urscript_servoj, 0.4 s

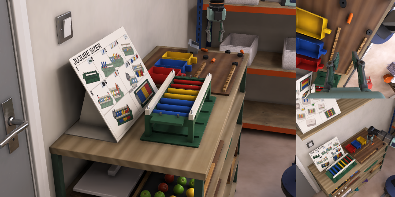R joints 64 95 62 61 0 -95 80, 307 -521 1007, 1 0 -100, -60 80 0, 38. Torso joints 690. Base. Camera 1990 220 1526, -77 -50 -41, -54 84 -1
servoj([1.1142, 1.6652, 0.062, 0.061, 0.0042, -1.6612, 1.3889])
rq_move(155)
set_torso([0.690])
set_base([0.000, 0.000, 0.0000])

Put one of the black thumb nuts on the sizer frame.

servoj([1.1413, 1.6371, 0.049, 0.048, -0.0004, -1.6374, 0.7251])
